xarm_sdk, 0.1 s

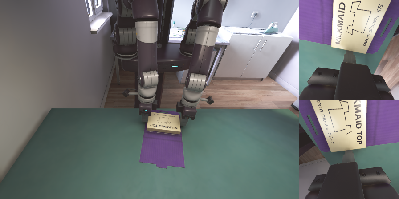R 388 -137 28, -1 -1 -100, 96 -27 -1, 0. L 437 34 28, 1 1 -100, -96 26 -1, 0. Base. Camera 814 -234 516, -74 19 -64, 20 98 6
right.set_servo_cartesian([388.3, -136.8, 27.6, -179.5, 0.5, 74.5])
right.set_gripper_position(0)
left.set_servo_cartesian([437.1, 34.0, 27.7, -179.4, 0.7, -105.3])
left.set_gripper_position(0)
base.move(0.0, 0.0, 0.0)

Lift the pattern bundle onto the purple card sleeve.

right.set_servo_cartesian([391.9, -133.3, 23.5, -179.9, -0.2, 74.7])
left.set_servo_cartesian([436.1, 29.1, 23.7, -179.3, 0.1, -105.2])
left.set_gripper_position(2)
